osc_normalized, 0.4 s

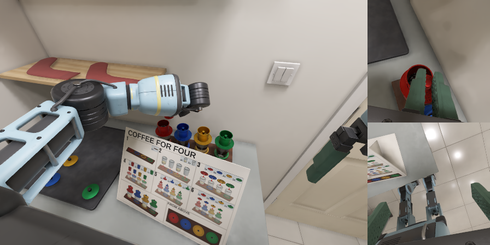R 300 -198 414, 0 0 -100, -14 -99 0, 110. L 633 223 244, 39 66 -64, 86 -51 0, 10. Base. Head 15 40. Camera 136 22 619, 74 20 -64, 26 -97 0

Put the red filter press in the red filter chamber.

[0.000, 0.000, 0.000, 0.000, 0.000, 0.000, -1.00, 0.183, 0.125, -0.202, -0.007, 0.013, 0.380, 0.99, 0.000, 0.000, 0.000, 0.000, 0.000]
